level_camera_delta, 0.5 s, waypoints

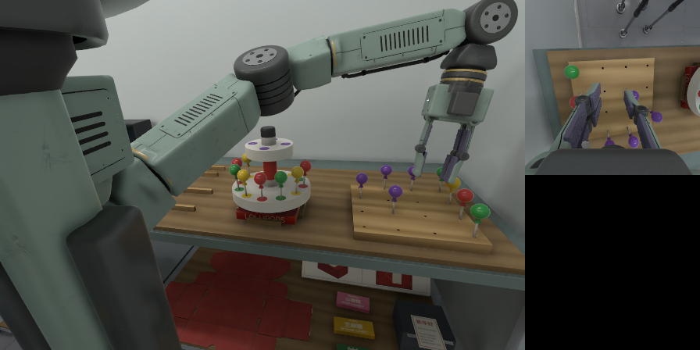R 312 193 458, -19 97 -12, -93 -15 33, 38. Base. Camera 335, -2 38 93, 100 6 0

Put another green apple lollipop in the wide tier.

R562527458498489499500 B500500500
